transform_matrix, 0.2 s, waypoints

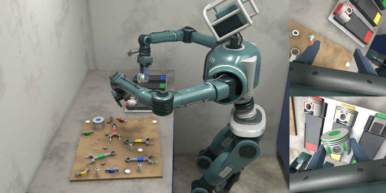R 517 -140 137, 0 27 -96, 60 -77 -22, 57. L 525 144 135, -2 -55 -83, -83 -46 33, 80. Base. Camera 16 1644 1025, 24 -84 -48, -97 -25 -4
right matrix: 0.799 0.602 -0.002 0.517 0.579 -0.768 0.273 -0.140 0.163 -0.219 -0.962 0.137; gripper: 0.057
left matrix: 0.559 -0.829 -0.024 0.525 -0.699 -0.456 -0.552 0.144 0.446 0.325 -0.834 0.135; gripper: 0.080
base: 0.000 0.000 0.000

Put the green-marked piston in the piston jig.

right matrix: 0.975 0.221 -0.008 0.575 0.221 -0.974 0.045 -0.209 0.002 -0.046 -0.999 0.121; gripper: 0.047
left matrix: 0.939 -0.319 0.130 0.586 -0.298 -0.941 -0.163 0.198 0.174 0.115 -0.978 0.120
